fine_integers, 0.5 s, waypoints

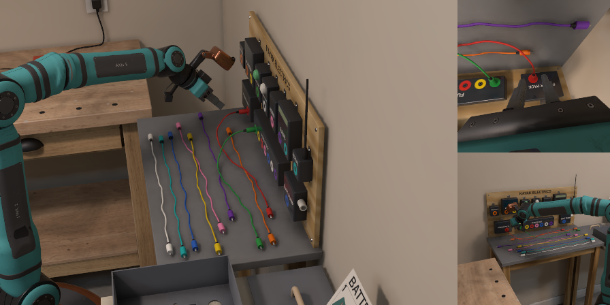R 571 495 111, 60 29 -75, -45 89 -1, 31. Camera 698 -1391 1088, -4 85 -52, 100 3 -3
57141,49480,11138,-5642,23567,2001,3128

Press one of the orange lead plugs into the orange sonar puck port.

57014,47514,9780,-11849,21456,4729,3128
